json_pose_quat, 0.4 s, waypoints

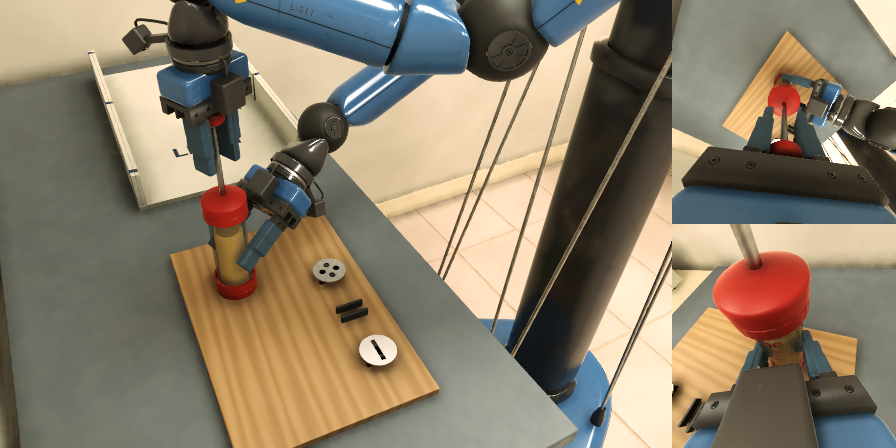R 552 -84 79, 81 32 -50, 37 -93 0, 49. L 555 -82 240, 0 0 -100, -91 -41 0, 31. Base. Camera 715 517 642, -37 -67 -65, -88 48 1
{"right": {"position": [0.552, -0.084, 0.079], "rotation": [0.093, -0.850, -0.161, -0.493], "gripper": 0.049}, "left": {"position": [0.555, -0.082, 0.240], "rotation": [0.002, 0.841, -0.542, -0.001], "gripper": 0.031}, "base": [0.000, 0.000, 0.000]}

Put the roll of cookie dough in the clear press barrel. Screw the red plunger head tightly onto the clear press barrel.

{"right": {"position": [0.552, -0.084, 0.078], "rotation": [0.093, -0.850, -0.162, -0.492], "gripper": 0.038}, "left": {"rotation": [0.002, 0.736, -0.677, -0.002], "gripper": 0.021}}
